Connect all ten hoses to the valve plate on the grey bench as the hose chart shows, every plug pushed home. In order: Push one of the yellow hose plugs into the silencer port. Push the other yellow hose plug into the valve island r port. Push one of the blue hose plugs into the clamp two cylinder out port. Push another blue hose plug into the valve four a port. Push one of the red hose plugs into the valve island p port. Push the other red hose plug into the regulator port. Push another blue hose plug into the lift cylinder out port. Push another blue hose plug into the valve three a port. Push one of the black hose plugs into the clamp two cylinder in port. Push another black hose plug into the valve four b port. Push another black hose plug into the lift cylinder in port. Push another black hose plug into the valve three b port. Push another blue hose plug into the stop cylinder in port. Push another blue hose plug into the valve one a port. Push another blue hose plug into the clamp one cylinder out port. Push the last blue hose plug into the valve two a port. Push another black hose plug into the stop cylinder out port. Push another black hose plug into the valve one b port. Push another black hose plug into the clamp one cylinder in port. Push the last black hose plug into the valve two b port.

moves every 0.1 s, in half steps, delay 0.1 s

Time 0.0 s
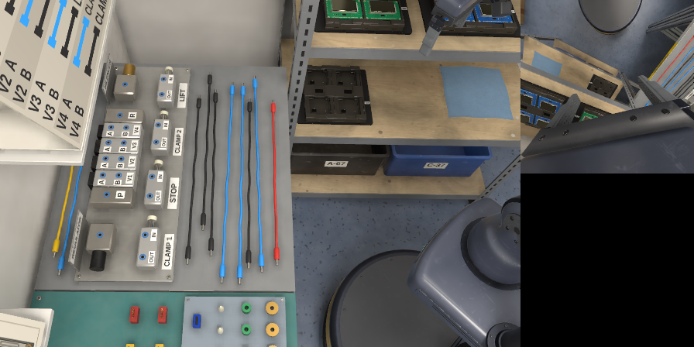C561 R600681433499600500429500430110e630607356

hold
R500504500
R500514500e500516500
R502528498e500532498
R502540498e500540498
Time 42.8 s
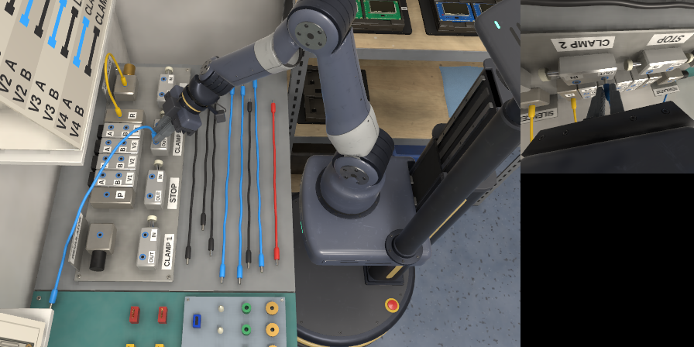C561 R444752412433569475535499406011e530644405

hold
hold
R500514500
R500524500
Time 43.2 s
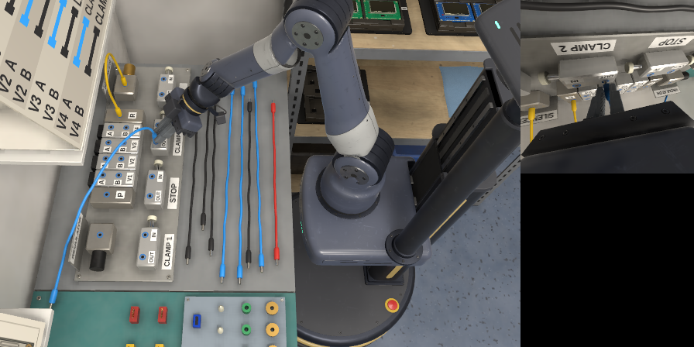C561 R444753412432569475535500406011e529644405

R500530500
R500534500
hold
hold
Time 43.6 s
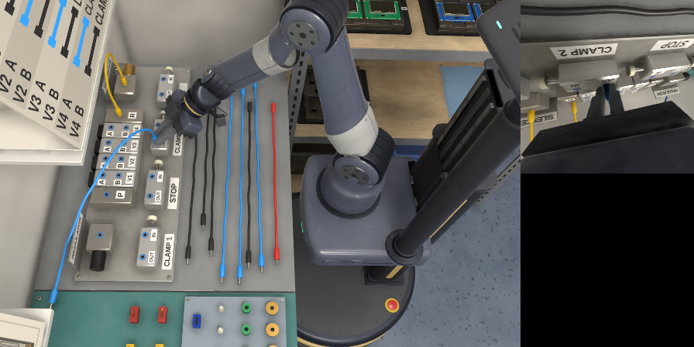C561 R444755412431567474535500406011e527646407

R502516500
R502506500
R502498500
R502494500
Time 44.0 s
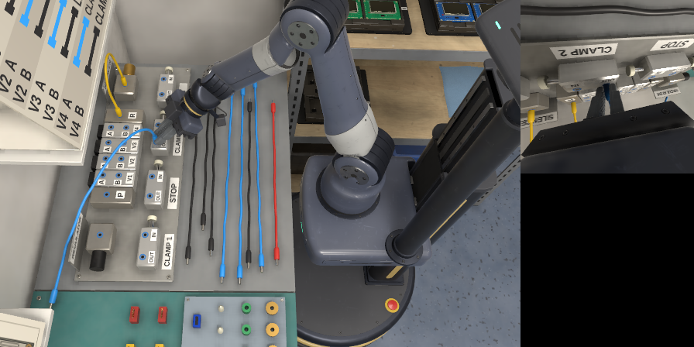C561 R444755412432568474535500406011e528645406

hold
hold
R502496500500500500512
hold
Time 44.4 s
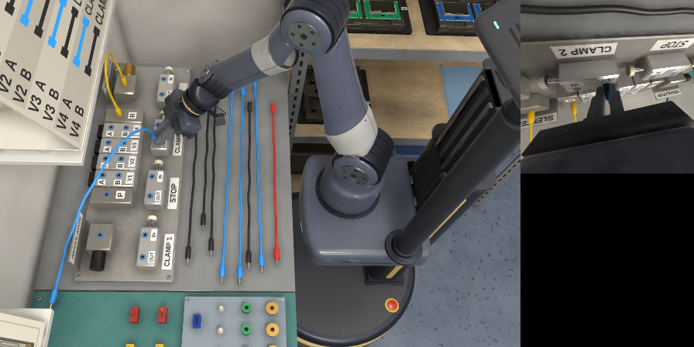C561 R444754412433570475535499406011e528645406

hold
hold
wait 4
R502502500
hold
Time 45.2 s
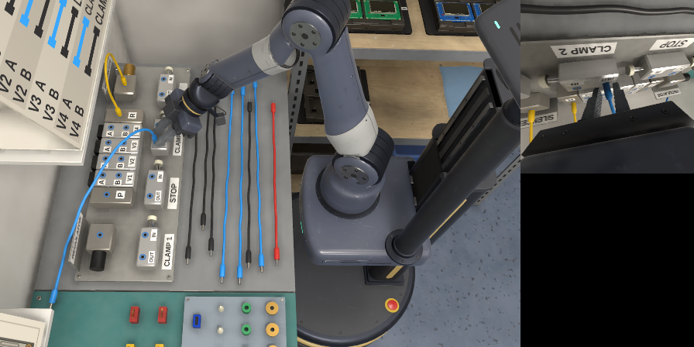C561 R444754412433570475535499406023e529645406

hold
hold
R512492502503506490503
R524484499509510481500
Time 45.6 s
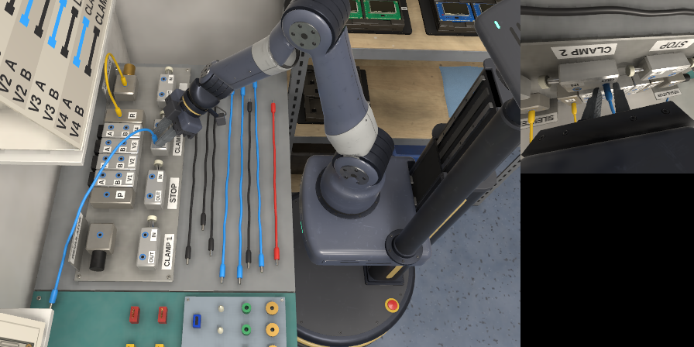C561 R445754412435572476533499406026e530644405

R527478481509514477500
R521478464507516477500
R516478458507516477500
R507482448505518478500
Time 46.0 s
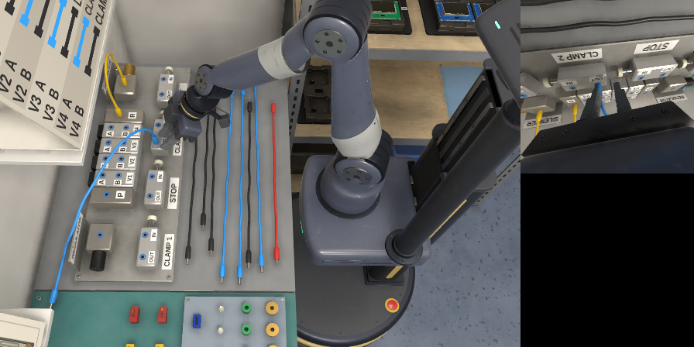C561 R449750407444582486524500403026e536641398

R498484437503522480500
R493486429503524480500
R486488420503530478500
R479492411499534478500
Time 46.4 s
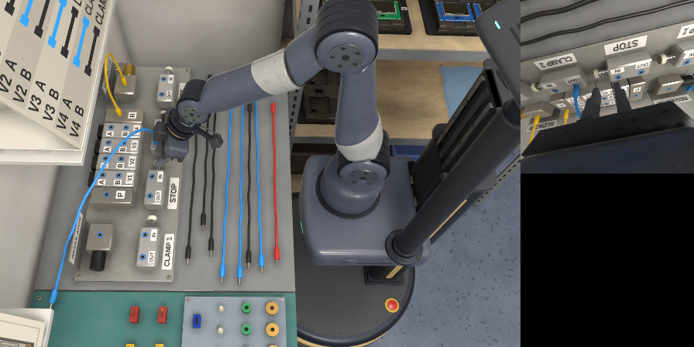C561 R448746391456590496508500400026e539639391

R474494406497538477500
R472496404495540477500
R470498403493542479500
R468500405490544481500
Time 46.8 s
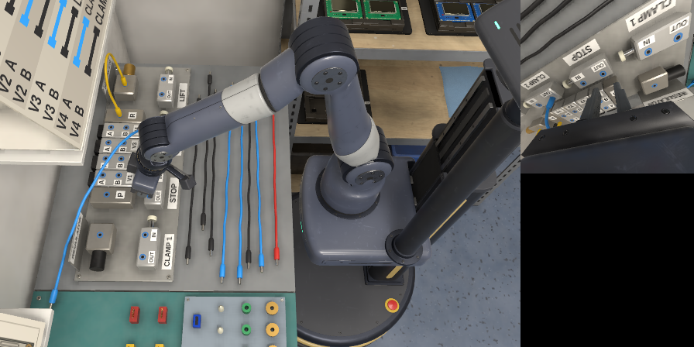C561 R442745370473596504479499402026e530643382

R464502405486544480500
R462506406484544482500
R460508408484546484500
R455510409484546486500
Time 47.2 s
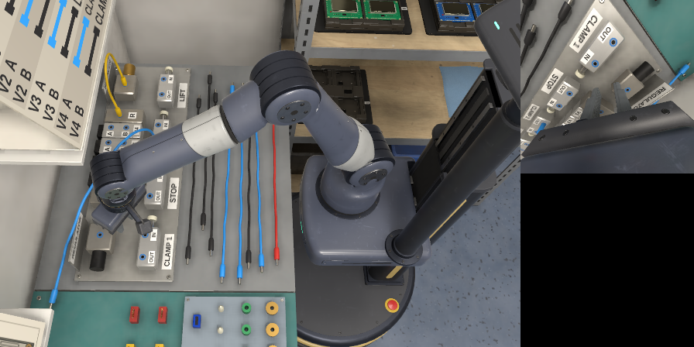C561 R434746349489599502447495416026e516652373

R453512415481546489500
R450514419481548491500
R445516426479548493500
R442522432478548495500
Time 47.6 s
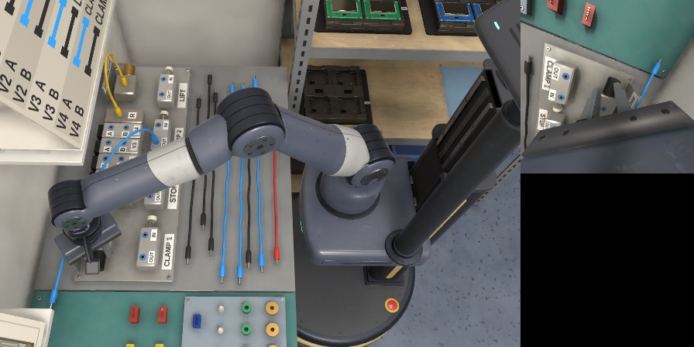C561 R423749330497600491420492441026e502665365

R441524440478548497500
R440524448478546499500
R435526457478546501500
R436526465477544503500
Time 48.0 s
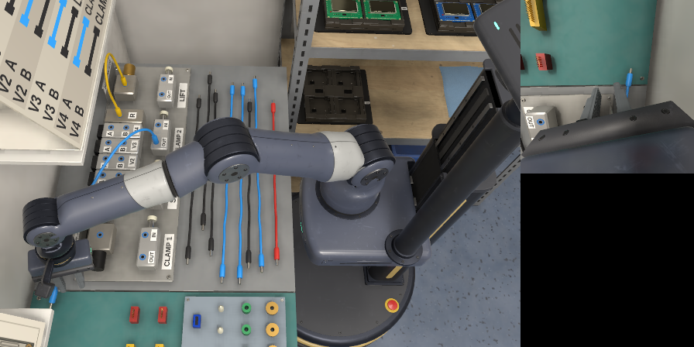C561 R409755317494597477404488475026e492680360

R447522475481536504500
R462514485485526504500
R480504495492514503500
hold
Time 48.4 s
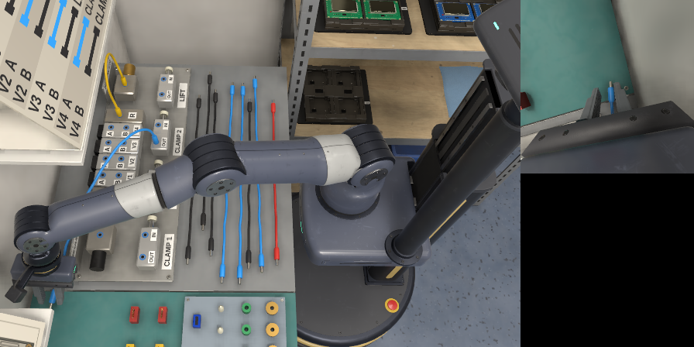C561 R399760311486593467401485500026e486692359

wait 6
R502496502
hold
hold
R502498502
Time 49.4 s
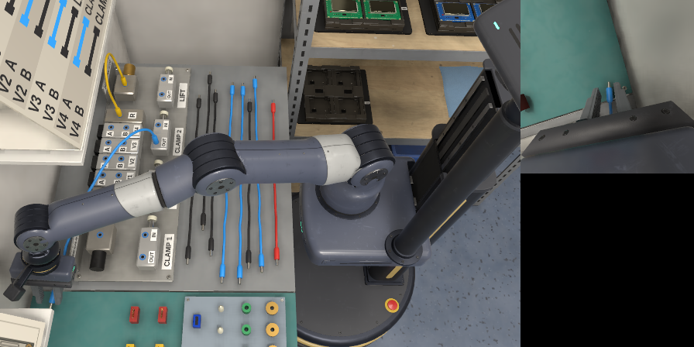C561 R399759312485593467401485501026e486692360

R503506506
R502514512500498502500
R500518514
R498518514
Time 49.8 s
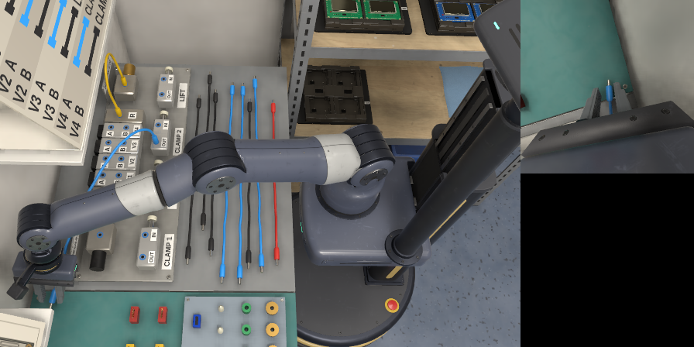C561 R399762313485593467401484500026e486691360

R501514510
R501506506
hold
R502500502
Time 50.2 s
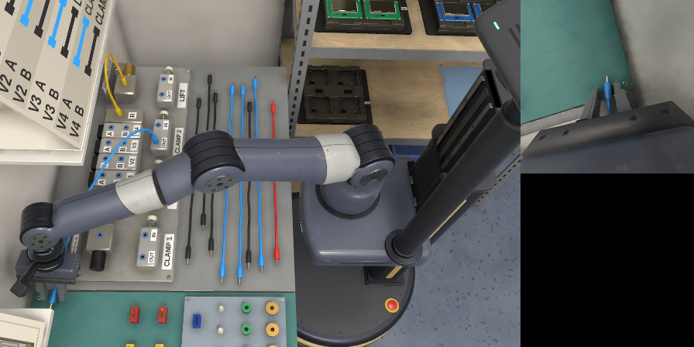C561 R398764315485593467401484500026e486692361

R502498502500500500474
hold
hold
hold
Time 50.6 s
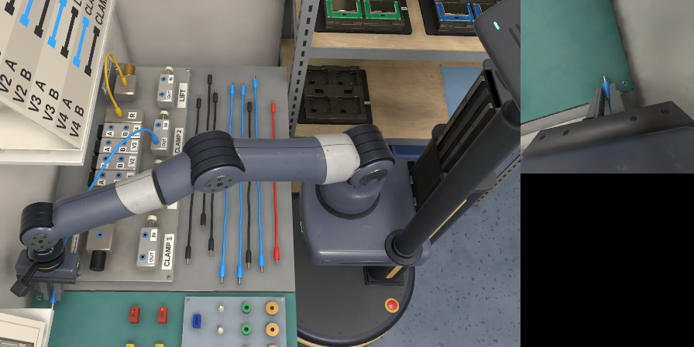C561 R398765315485593467401484500012e486692361

hold
hold
R508484501504498499500
R518466500510496497500
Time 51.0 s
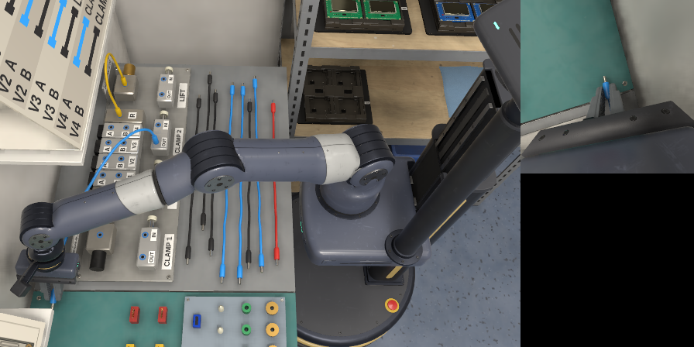C561 R399764315485593467401484500012e486692361

R536448505518492498500
R555438515525488497500
R571440529531486498500
R581452545534488500500
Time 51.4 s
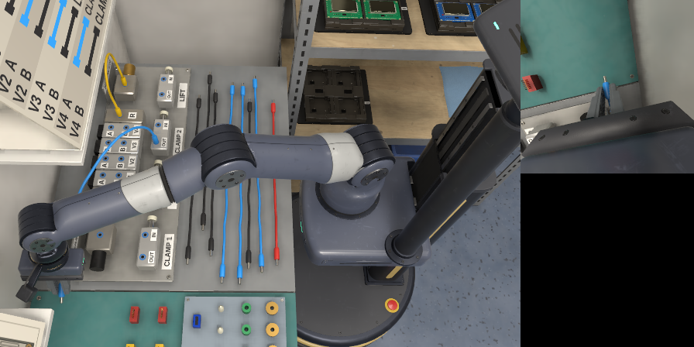C561 R407753317488597481401486491012e491683359

R581464563534490500500
R573476578532490500500
R558484594534490502500
R545488607534492504500
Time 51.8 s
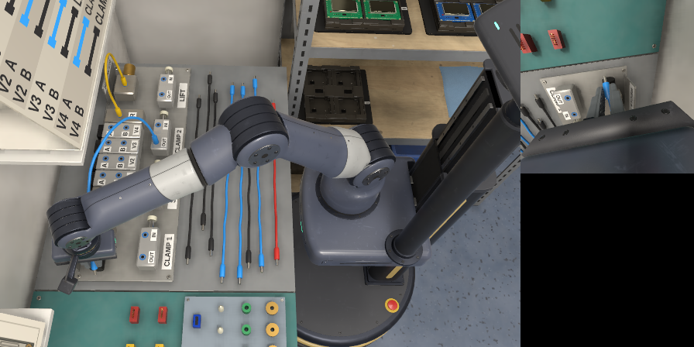C561 R424747331488599505403489479012e504665361

R529492615534494504500
R515494619532496504500
R502496621530496504500
R494496622528496506500
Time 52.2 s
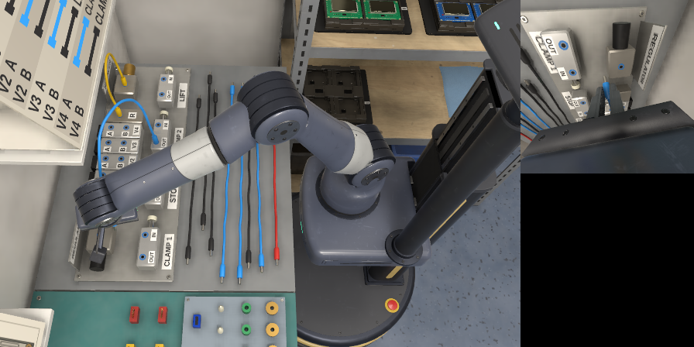C561 R429745355484595528404491473012e511657367

R488496620526498505500
R483494619524498505500
R479492616522498505500
R477490614520498505500
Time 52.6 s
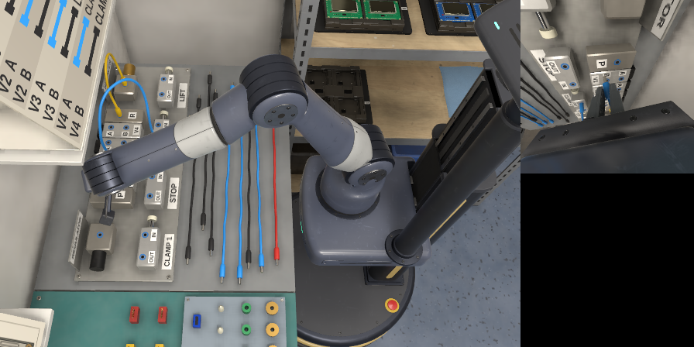C561 R426744381480587544405494469012e511655373

R473492613520498503500
R469498611520496503500
R468506607520496503500
R469516601518498502500
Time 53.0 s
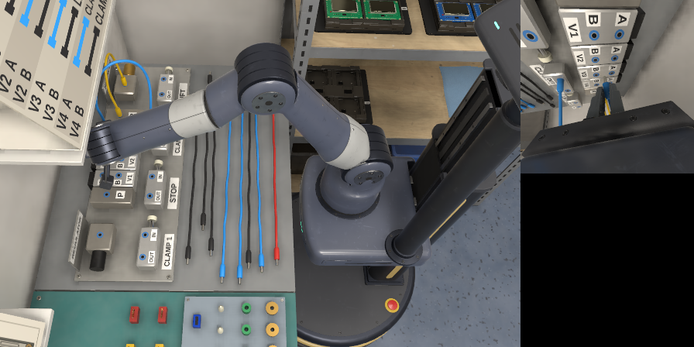C561 R419743406477580556406497466012e508656381

R474522577514498504500
R481522552512498504500
R493514525
hold
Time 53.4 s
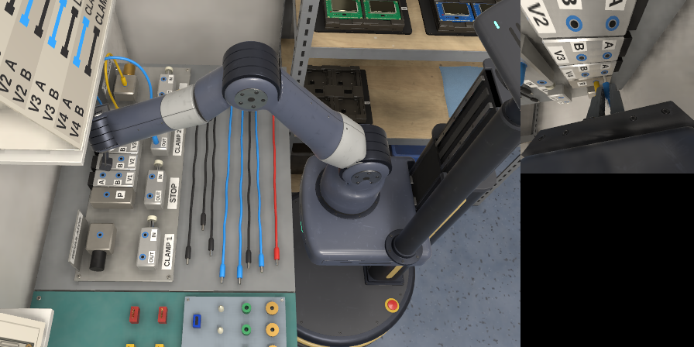C561 R414748421475573563406499465012e502661386

hold
hold
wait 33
R498502502502500500500
R496506501506500501500
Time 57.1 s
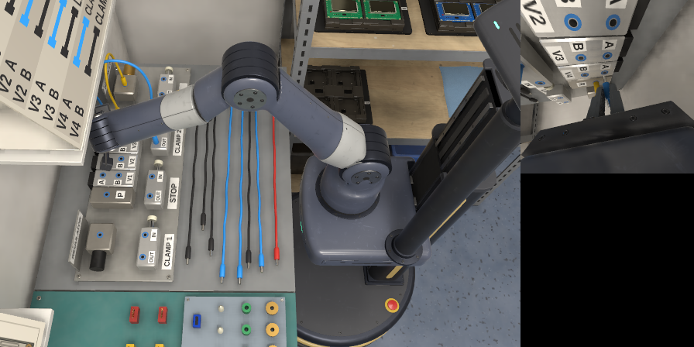C561 R414748421475573563406498465012e502661386

R498508502
R502510502
R502514502
R502518500
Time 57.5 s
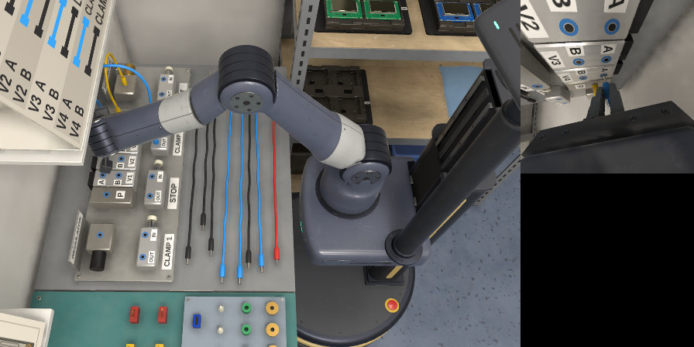C561 R414750421475572565406499465012e500663386

R502514500
hold
hold
hold
